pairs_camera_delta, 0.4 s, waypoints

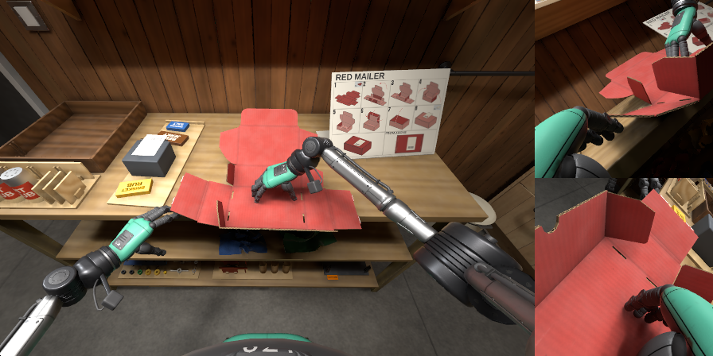R 25 63 658, 3 63 77, -100 3 2, 96, tips 15 -12 123, 21 105 124, 4 106 125, -12 107 122, -28 104 102. L -271 153 589, 37 17 91, -35 93 -3, 96, tips 15 12 123, 21 -106 124, 4 -106 126, -13 -107 122, -27 -101 104. Base. Head 0 45. Camera 1403, 0 -68 -73

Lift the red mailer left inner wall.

R: position x=+1 y=+6 z=+3 rotation rx=-0.4 ry=+1.2 rz=-1.4 grip=-1 thumb thumb_x=+0 thumb_y=+0 thumb_z=+0 index index_x=+0 index_y=+0 index_z=+0 middle middle_x=+2 middle_y=-4 middle_z=+2 ring ring_x=+0 ring_y=+0 ring_z=+0 little little_x=+0 little_y=+0 little_z=+0 | L: position x=+40 y=-56 z=-30 rotation rx=-0.6 ry=+5.4 rz=+9.5 thumb thumb_x=+1 thumb_y=+0 thumb_z=+0 middle middle_x=+0 middle_y=-1 middle_z=+0 ring ring_x=-1 ring_y=-1 ring_z=+0 little little_x=-1 little_y=-3 little_z=-2 | base forward=+0 left=+0 turn_left=+0.1 | head pan=-0.1 tilt=+0.0
